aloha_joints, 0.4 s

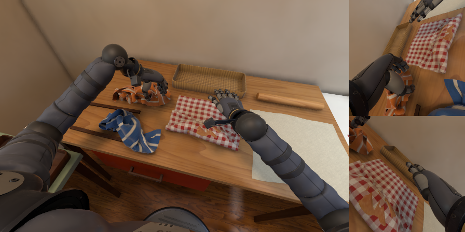R joints 34 28 -50 120 8 -75 45, 539 -59 930, 31 9 -95, 91 25 32, 28, tips 57 103 74, 27 143 97, 4 150 107, -18 145 98, -40 123 85. L joints 40 44 -28 108 65 -81 -6, 538 209 972, 0 0 -100, -72 70 0, 50, tips 15 -15 124, 21 -79 125, 4 -79 126, -13 -80 122, -27 -82 110. Torso joints 705. Base. Head 15 52. Camera 123 19 1409, 60 16 -79, 26 -97 0
[0.698, 0.764, -0.487, 1.878, 1.137, -1.420, -0.110, 0.52, 0.015, -0.015, 0.124, 0.021, -0.079, 0.125, 0.004, -0.079, 0.126, -0.013, -0.080, 0.122, -0.027, -0.082, 0.110, 0.589, 0.493, -0.864, 2.086, 0.143, -1.301, 0.786, 0.30, 0.057, 0.103, 0.074, 0.027, 0.143, 0.097, 0.004, 0.150, 0.107, -0.018, 0.145, 0.098, -0.040, 0.123, 0.085, 0.705, 0.000, 0.000, 0.000, 0.261, 0.907]

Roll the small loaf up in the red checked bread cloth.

[0.698, 0.763, -0.487, 1.879, 1.137, -1.421, -0.109, 0.52, 0.015, -0.014, 0.124, 0.021, -0.080, 0.125, 0.004, -0.079, 0.126, -0.013, -0.080, 0.122, -0.027, -0.082, 0.110, 0.731, 0.537, -0.780, 1.923, 0.450, -1.316, 0.625, 0.29, 0.056, 0.104, 0.074, 0.026, 0.144, 0.097, 0.004, 0.153, 0.102, -0.018, 0.145, 0.098, -0.040, 0.122, 0.085, 0.705, 0.000, 0.000, 0.001, 0.260, 0.908]
